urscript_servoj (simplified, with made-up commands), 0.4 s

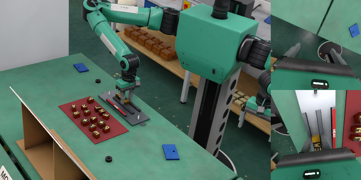R joints 98 53 -119 131 -102 69 2, 415 -222 34, 0 1 -100, 97 -24 0, 36. L joints 113 78 -101 116 -81 98 -141, 467 424 233, 0 0 -100, 0 -100 0, 110. Torso joints 591. Base. Camera 1672 721 1055, -70 -50 -52, -62 78 9
right: servoj([1.7104, 0.9239, -2.0841, 2.2781, -1.7770, 1.2046, 0.0422])
right: rq_move(172)
left: servoj([1.9652, 1.3593, -1.7572, 2.0312, -1.4077, 1.7118, -2.4647])
left: rq_move(0)
set_torso([0.591])
set_base([0.000, 0.000, 0.0000])

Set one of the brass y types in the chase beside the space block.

right: servoj([1.7470, 0.9413, -2.0547, 2.2750, -1.7169, 1.2365, 0.0061])
right: rq_move(171)
left: servoj([1.9659, 1.3596, -1.7567, 2.0318, -1.4071, 1.7126, -2.4643])
set_base([0.000, 0.000, 0.0003])
